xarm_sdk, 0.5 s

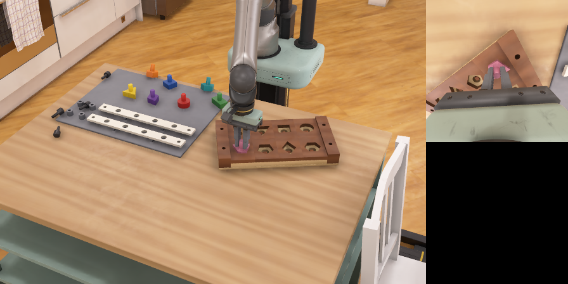R 605 171 62, 0 0 -100, -4 -100 0, 14. Camera 1871 694 1098, -72 -35 -60, -43 90 -1
arm.set_servo_cartesian([605.4, 170.6, 61.9, -179.9, -0.1, -2.1])
arm.set_gripper_position(111)

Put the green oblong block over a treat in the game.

arm.set_servo_cartesian([605.3, 170.6, 63.6, -180.0, -0.1, -2.1])
arm.set_gripper_position(196)
